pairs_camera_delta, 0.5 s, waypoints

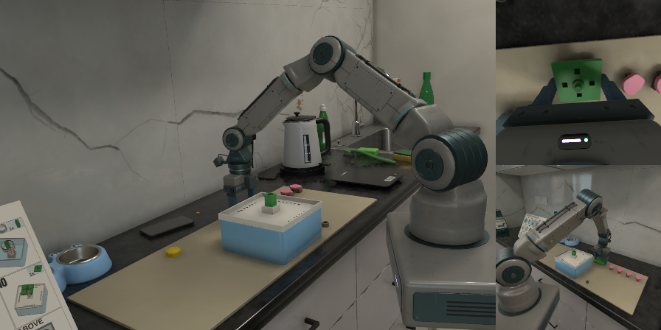R -13 137 1388, 8 97 24, 59 -24 77, 79. Base. Camera 506, -7 -97 -25

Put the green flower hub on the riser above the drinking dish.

position x=-2 y=-36 z=-9 rotation rx=+0.1 ry=+0.0 rz=+0.0 grip=-13 | base forward=+0 left=+0 turn_left=+0.0
